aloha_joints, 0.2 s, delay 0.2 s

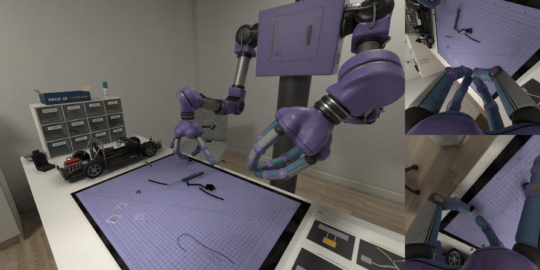R joints 8 4 99 55 -133 57, 519 -278 28, 2 2 -100, 99 -11 2, 26, tips 0 -23 163, 146 0 158, 0 23 163, -146 0 158. L joints 27 4 83 82 -115 20, 680 119 171, 21 -64 -74, -83 28 -47, 8, tips 0 14 179, 13 0 179, 0 -14 178, -13 0 179. Camera 1080 288 390, -72 -62 -31, -65 76 -3
[0.479, 0.068, 1.448, 1.427, -2.014, 0.341, 0.04, 0.000, 0.014, 0.179, 0.013, 0.000, 0.179, 0.000, -0.014, 0.178, -0.013, 0.000, 0.179, 0.135, 0.072, 1.727, 0.955, -2.330, 0.992, 0.13, 0.000, -0.023, 0.163, 0.146, 0.000, 0.158, 0.000, 0.023, 0.163, -0.146, 0.000, 0.158]

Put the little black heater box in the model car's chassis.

[0.479, 0.068, 1.448, 1.428, -2.014, 0.341, 0.04, 0.000, 0.014, 0.179, 0.013, 0.000, 0.179, 0.000, -0.014, 0.179, -0.013, 0.000, 0.179, 0.162, 0.059, 1.673, 0.957, -2.371, 0.839, 0.13, 0.000, -0.022, 0.162, 0.146, 0.000, 0.158, 0.000, 0.023, 0.163, -0.145, 0.000, 0.158]
